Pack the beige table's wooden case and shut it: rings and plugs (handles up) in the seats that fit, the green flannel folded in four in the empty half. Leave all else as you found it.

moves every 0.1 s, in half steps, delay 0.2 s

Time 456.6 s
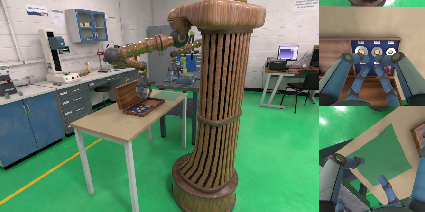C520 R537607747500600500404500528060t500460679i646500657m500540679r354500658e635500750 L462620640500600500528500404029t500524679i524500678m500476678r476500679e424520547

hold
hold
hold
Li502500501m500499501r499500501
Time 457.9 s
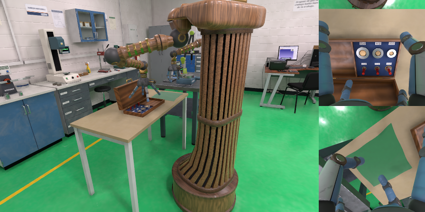C520 R537607747500600500404500528060t500460679i646500657m500540679r354500658e635500749 L463620640500600500528500404195t500607680i637500665m500393680r359500662e424520548

Lt500499500
R501500501 L504500502t500494500m500504500r498500498
R499510514 L511502517500492500500t500489500m500510500
R496524528 L518502535500484500500t500488500m500512500
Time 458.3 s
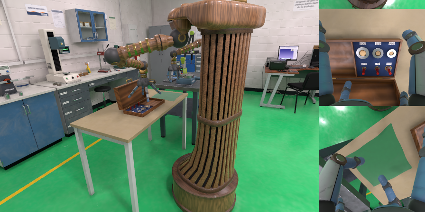C520 R537607747500600500404500528060t500460679i646500657m500540679r354500658e635500749 L463620640500600500528500404195t500611679i643500660m500390679r355500658e424520548

R491540546500498500500 L523504549500480500500t500490500m500511500
R487550560e472534499 L524506556500478500500t500493500m500511500
R486554564501498501500e466534498 L528506558500476500500t500495500m500511500
R487556566501498501500 L527506556501476501500t500495500m500511500
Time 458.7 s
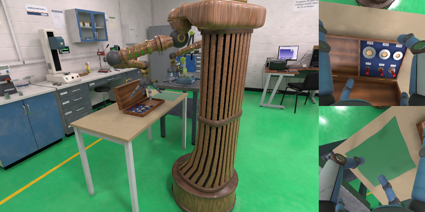C520 R535614755501600500404501528060t500460679i646500657m500540679r354500658e633504749 L467621649501600500540500408172t500596679i642500661m500404679r354500657e424525555

R487556566501498501500 L529506555501476501500t500494500m500511500e511526566
R487554566 L527504556501476501500t500492500m500511500
R487554563503498500500 L527504556500476500500t500492500m500511500
R489550559 L526506555500476500500t500492500m500512500
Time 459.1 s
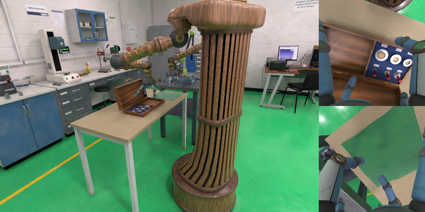C520 R532627771501600499403501526060t500460679i646500657m500540679r354500658e626513749 L472622662500600500557500418152t500589679i642500661m500418679r354500657e426531569

R489538548 L527506556503476500500t500492500m500512500
R493524531 L527506556503476500500t500492500m500512500e520520560
R498510513 L527504554501476501500t500492500m500512500e521516562
L526504555501476501500t500492500m500512500e524518559
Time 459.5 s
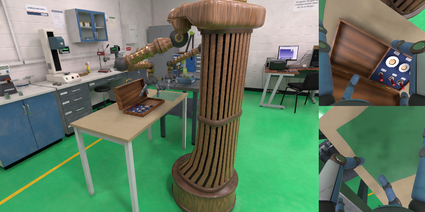C520 R529638783501600499403501525060t500460679i646500657m500540679r354500658e617522746 L478624676501600500572499430127t500579679i642500661m500432679r354500657e430537582

R501498499 L527506556503476500500t500490500m500512500e526518558
R501498499501498501500 L527506556501476499500t500489500m500513500
L524504556500476500500t500488500m500513500
L524506556501476501500t500488500m500512500
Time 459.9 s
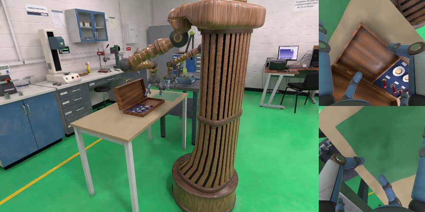C520 R529639784500600500403500525060t500460679i646500657m500540679r354500658e616523746 L484626689500600500584499446102t500567679i642500661m500446679r354500657e435541595

L526506555503478500500t500487500m500506500
L524506554503478500500t500487500m500505500e530508554
Re486500499 L526508552503480500500t500487500e532504552
L525510551503484500500t500498499i503500497m500505499r501500501e534506553
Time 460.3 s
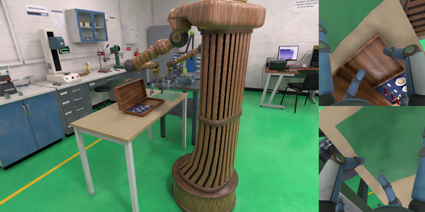C520 R529639784500600500403500524060t500460679i646500657m500540679r354500658e617524746 L489627702501600499593499462074t500552679i642500661m500458679r354500657e442545608

L523512549501488501500t500495498i501500499m500510497r505500504
L523516546501492501500t500499500i504500497m500500499r500501500
L523518544503496500500t500493499i503500497m500504498r501500501
L521520543503498500500t500491498i499500500m500508497r506500505
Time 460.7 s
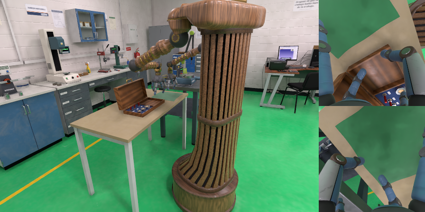C520 R529639784500600500403500524060t500460679i646500657m500540679r354500658e616523746 L495630714500600499596499473058t500543678i641500662m500465678r356500659e449546619

L521520543t500490496i492500506m500512495
L522520542t500502501i503500498m500493502r497500498e539500543
L521518538m500489504e535498538
L515516532t500506503e532500533
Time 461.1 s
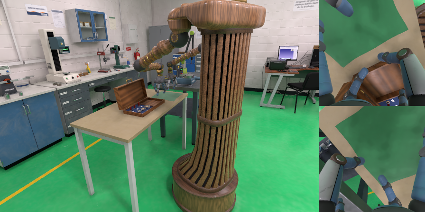C520 R529639784500600500403500524060t500460679i646500657m500540679r354500658e616523746 L500635724501600499597499475041t500533676i639500663m500473674r361500663e458547629

L509508516
hold
hold
hold
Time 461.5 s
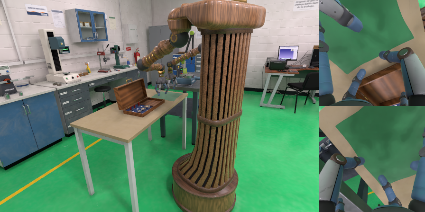C520 R529639784500600500403500524060t500460679i646500657m500540679r354500658e616523746 L503638730500600499597500475059t500540679i645500659m500461679r354500658e464547635

hold
hold
L499500499
L497500497
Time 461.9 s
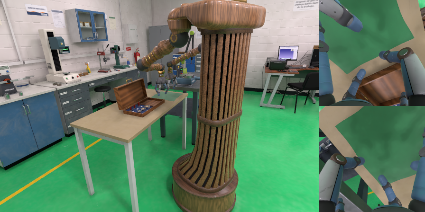C520 R529639784500600500403500524060t500460679i646500657m500540679r354500658e616523746 L502638730500600500597500475060t500540679i645500659m500461679r354500658e463547635

hold
hold
hold
R503514497500502500500 L503514497
R506534497500504500500 L507534499500502500500
